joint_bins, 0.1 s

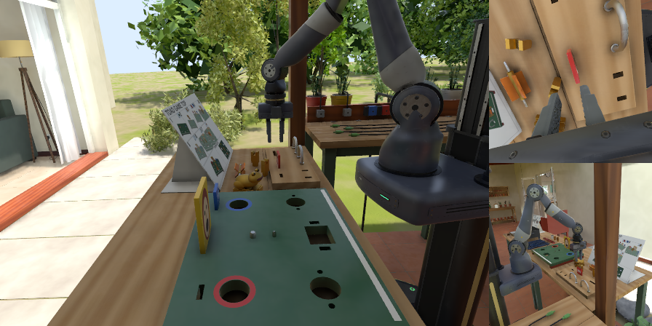R joints 39 30 99 1 50 59, 371 -250 131, 1 1 -100, -99 15 0, 29. Torso joints 507. Base. Camera 599 677 393, -12 -93 -34, -99 14 -5

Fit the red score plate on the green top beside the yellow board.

130 131 129 128 124 126 68 128 128 128 128
